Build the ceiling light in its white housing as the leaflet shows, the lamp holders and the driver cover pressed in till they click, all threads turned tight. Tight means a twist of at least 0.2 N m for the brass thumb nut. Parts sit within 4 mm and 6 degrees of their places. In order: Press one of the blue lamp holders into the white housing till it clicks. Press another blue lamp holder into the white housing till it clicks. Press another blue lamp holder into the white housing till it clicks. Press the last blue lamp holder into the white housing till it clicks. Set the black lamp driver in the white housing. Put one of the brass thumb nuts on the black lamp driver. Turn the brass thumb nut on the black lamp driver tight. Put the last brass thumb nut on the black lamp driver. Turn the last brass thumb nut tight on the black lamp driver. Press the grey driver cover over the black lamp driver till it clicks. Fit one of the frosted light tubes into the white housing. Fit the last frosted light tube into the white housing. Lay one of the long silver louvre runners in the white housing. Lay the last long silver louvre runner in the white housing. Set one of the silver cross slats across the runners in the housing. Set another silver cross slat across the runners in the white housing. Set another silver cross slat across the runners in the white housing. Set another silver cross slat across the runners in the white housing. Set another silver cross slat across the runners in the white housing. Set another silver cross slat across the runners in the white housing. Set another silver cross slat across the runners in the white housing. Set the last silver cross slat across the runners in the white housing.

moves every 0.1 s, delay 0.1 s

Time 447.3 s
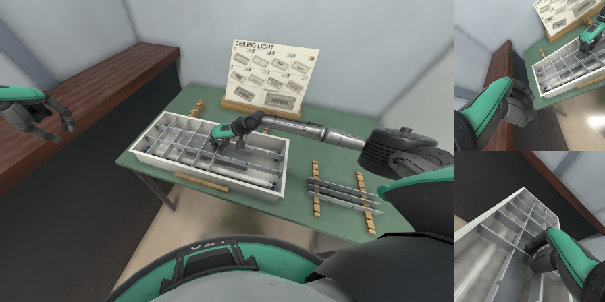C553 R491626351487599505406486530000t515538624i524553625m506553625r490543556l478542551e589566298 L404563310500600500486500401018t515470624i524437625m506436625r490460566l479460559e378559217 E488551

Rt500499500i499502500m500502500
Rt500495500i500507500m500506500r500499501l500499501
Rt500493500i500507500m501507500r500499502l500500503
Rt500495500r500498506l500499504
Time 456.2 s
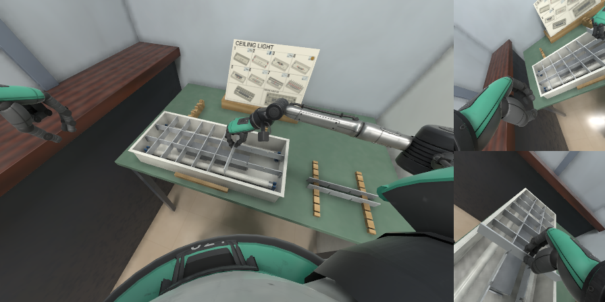C553 R508615346492600502405492530000t514541623i523552625m505552625r490543556l478542551e602558292 L404563310500600500486500401018t515470624i524437625m506436625r490460566l479460559e378559217 E488551

hold
hold
hold
R501500500503499501500
R501500500505499503500
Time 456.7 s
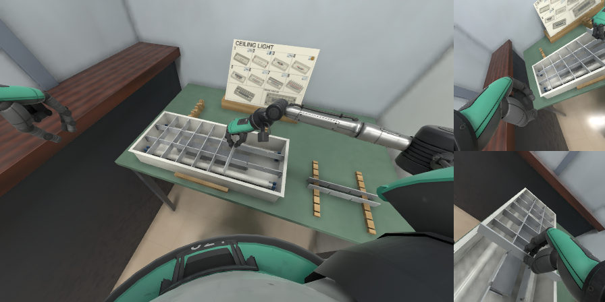C553 R508616346492600503405491529000t514541623i523552625m505552625r490543556l478542551e603558291 L404563310500600500486500401018t515470624i524437625m506436625r490460566l479460559e378559217 E488551

R501501499506499504500
R501501499505499504500
R501503500504499503500
R500504500
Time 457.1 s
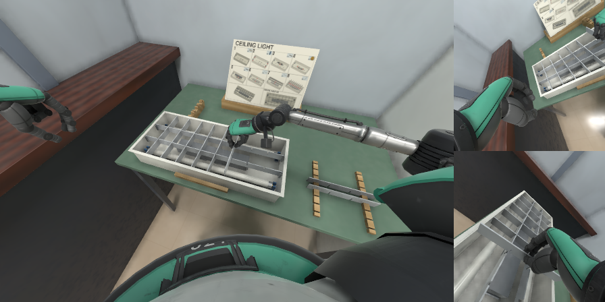C553 R508616347487599511405484527000t514541623i523552625m505552625r490543556l478542551e605559289 L404563310500600500486500401018t515470624i524437625m506436625r490460566l479460559e378559217 E488551

R500505499
R500504499
R499502499e500497502
R499501498
